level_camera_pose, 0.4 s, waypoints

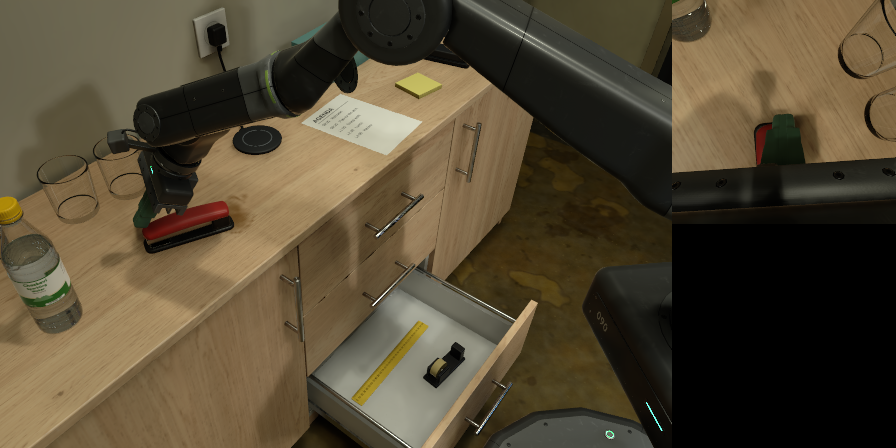R -311 611 688, -54 84 -4, -39 -21 90, 0. Camera 1394, 0 67 74, 100 1 0
R422653422446584496461479590000

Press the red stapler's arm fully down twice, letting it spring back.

R423656422447585496461480590000
